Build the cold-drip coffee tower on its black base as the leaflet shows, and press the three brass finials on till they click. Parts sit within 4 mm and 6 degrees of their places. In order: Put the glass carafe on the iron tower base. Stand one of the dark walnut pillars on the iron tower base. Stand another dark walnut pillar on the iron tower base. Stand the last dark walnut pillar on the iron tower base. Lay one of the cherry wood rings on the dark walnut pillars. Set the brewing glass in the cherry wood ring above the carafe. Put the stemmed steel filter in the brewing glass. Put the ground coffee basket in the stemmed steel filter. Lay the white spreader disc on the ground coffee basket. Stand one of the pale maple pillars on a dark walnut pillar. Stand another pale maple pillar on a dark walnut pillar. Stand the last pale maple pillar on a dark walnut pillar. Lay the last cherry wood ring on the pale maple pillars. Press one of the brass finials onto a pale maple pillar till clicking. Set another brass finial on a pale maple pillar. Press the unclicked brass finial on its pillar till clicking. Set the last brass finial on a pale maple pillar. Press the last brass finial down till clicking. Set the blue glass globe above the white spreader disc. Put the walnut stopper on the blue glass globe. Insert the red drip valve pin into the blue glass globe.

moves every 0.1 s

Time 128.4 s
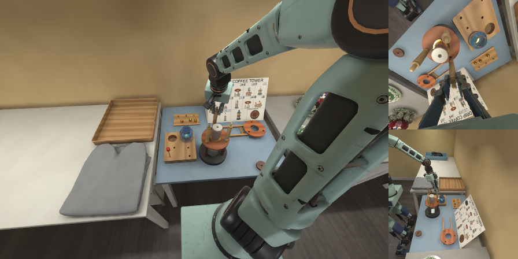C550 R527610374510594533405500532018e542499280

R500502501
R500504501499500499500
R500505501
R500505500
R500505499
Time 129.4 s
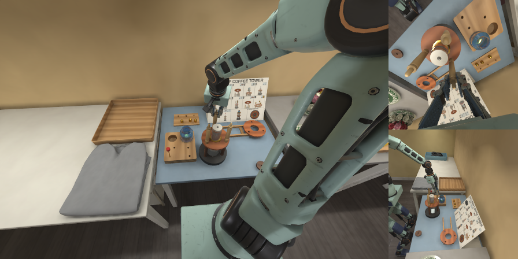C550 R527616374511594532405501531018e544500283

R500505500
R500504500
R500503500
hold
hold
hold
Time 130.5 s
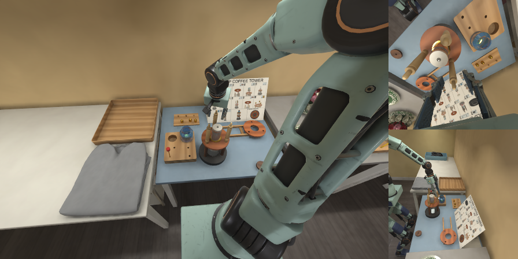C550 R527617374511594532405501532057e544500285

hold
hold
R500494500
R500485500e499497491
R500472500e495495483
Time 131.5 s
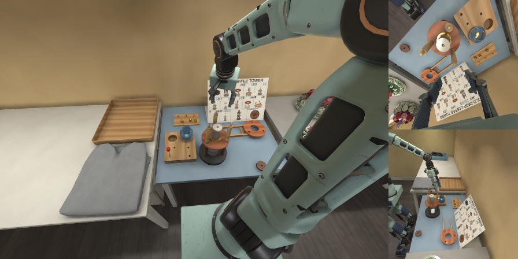C550 R534599378512594531406501534069e541498276

R535521521498506501500
R537530522498507501500
R537534521497508501500
R537535521497509501500
R536535521498509501500e526523532
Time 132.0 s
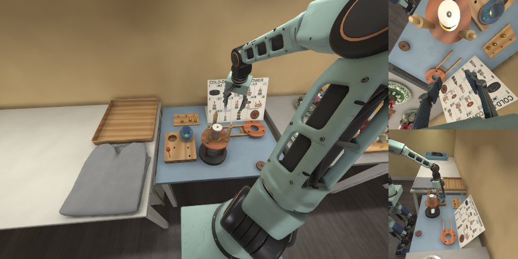C550 R553616389513596524412501547069e557507294

R536535521498508501500
R538535521498508501500
R536535521498509502500
R535534521499509502500
R536534521499508501500
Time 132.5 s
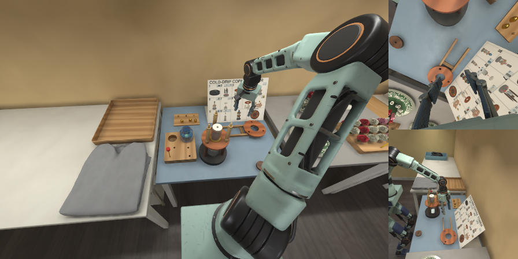C550 R573635400513598517420500560069e569522311

R536535521498508501500e519536525
R536535521498509502500
R535537520499509502500
R532539519499508502500
R526541516499506501500
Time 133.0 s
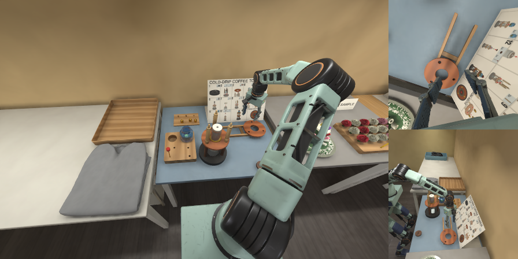C550 R591655411511599510430500572069e578544324

R522542513500505501500
R515537509500504500500
R507528505
R502516502
R501505501501500500500
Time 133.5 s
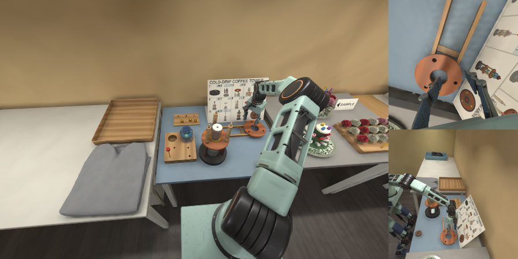C550 R597670414511599509434501575069e579560331

hold
hold
R498508501e503506499
R497517501
R497521501
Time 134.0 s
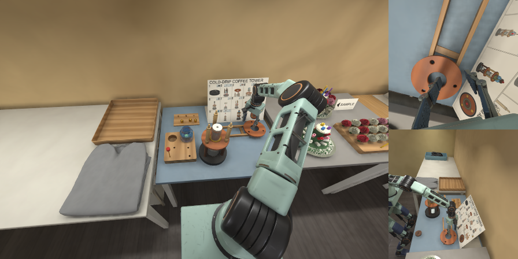C550 R596675414511599509434500575069e580563331

R499516501
R500509500
R500503500
hold
hold
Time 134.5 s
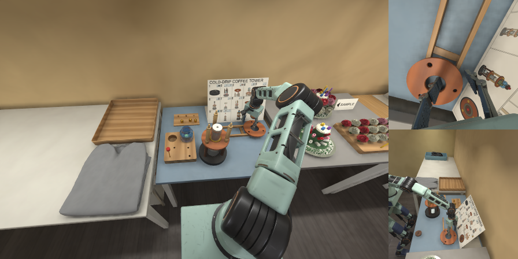C550 R596678414511599509434500575069e579565332

R500500500500500500469
hold
hold
hold
hold
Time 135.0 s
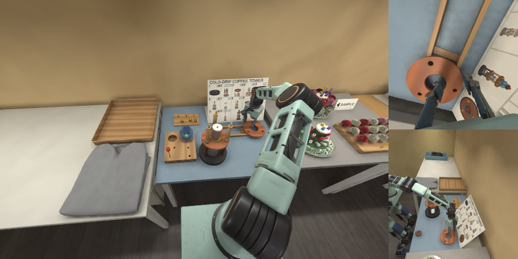C550 R596678414511599509434500575047e579565332

hold
R500498500
R500491500
R500480500
R500466500
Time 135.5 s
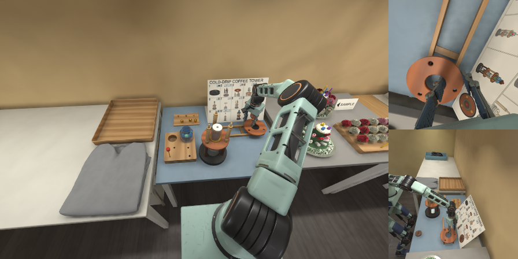C550 R596673414511599510434500575047e579563331

R500455500
R499447499
R496447497e498471487
R487448492
R479451487
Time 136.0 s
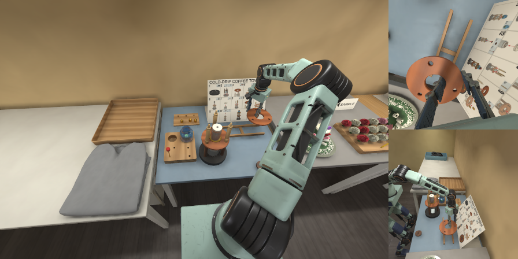C550 R592645412511599510434500575047e578546325

R472457483
R467461481
R464464478
R461466477e485468478
R460469476e485470477
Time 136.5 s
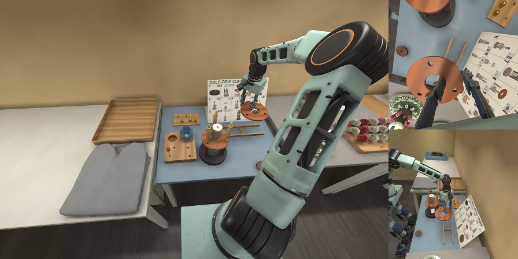C550 R573625401511599510434500575047e570525313

R460470476
R460470476
R459470476
R458470476
R459470477
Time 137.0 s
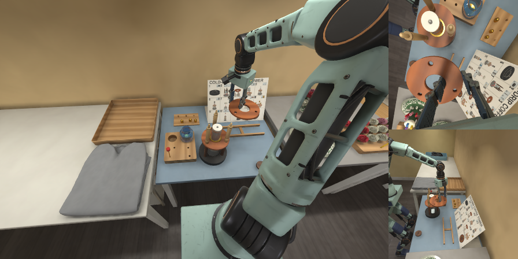C550 R552609388511599510434500575047e558511301

R460470477e481482476
R459470475e481484476
R459472475
R458474476
R459482477
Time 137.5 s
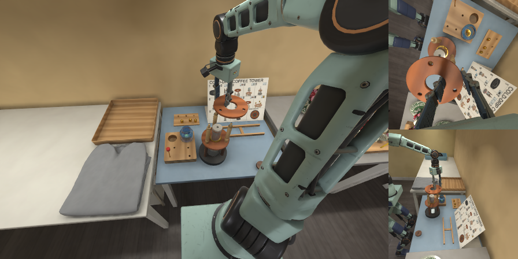C550 R530594375511599510434500575047e546502287

R464493478
R474511484
R485525491
R494530497500500501500
R499525500
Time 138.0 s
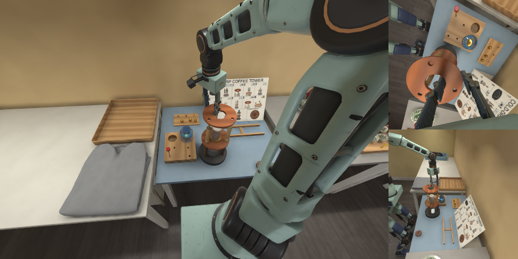C550 R520603369510599510434500575047e541500285

R500513500
R500504500
hold
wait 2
R500500500
R501502500499498500500
